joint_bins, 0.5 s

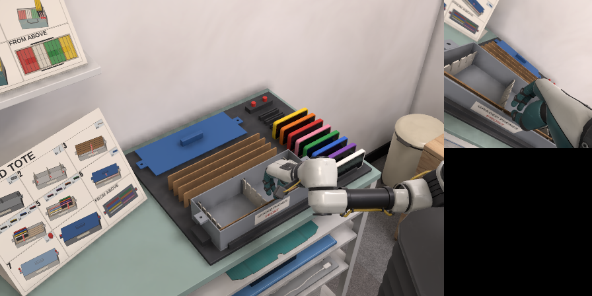R joints -14 18 114 -24 -78 65, 350 -408 96, 8 -13 -99, 55 -82 16, 4, tips 15 39 123, 23 58 126, 5 58 125, -10 43 56, -22 42 51. Torso joints 435. Base. Camera 508 535 1106, -1 -75 -67, -100 3 -1

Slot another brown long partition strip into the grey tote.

152 177 106 179 125 136 24 128 129 128 128 129 128 129 129 128 128 127 132 128 127 132 128 128 128 128
